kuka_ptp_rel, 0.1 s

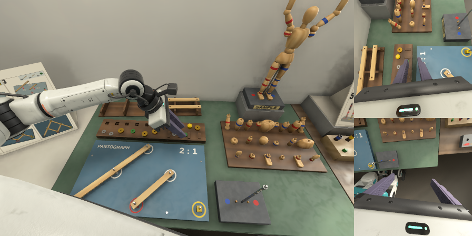R joints 101 85 -70 132 -67 112 -128, 280 -342 300, 0 0 -100, 0 -100 0, 128. L joints 57 49 -67 112 -105 64 -12, 462 96 108, 19 -48 -86, -93 -37 0, 31. Torso joints 340. Base. Head 16 50. Camera 144 22 565, 62 18 -76, 28 -96 0

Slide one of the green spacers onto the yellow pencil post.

R: PTP_REL {A1 0.04, A2 0.02, A3 0.03, A4 0.06, A5 0.05, A6 0.01, A7 0.05}
L: PTP_REL {A1 -1.21, A2 -1.11, A3 0.45, A4 -4.39, A5 3.39, A6 -2.08, A7 -7.77}
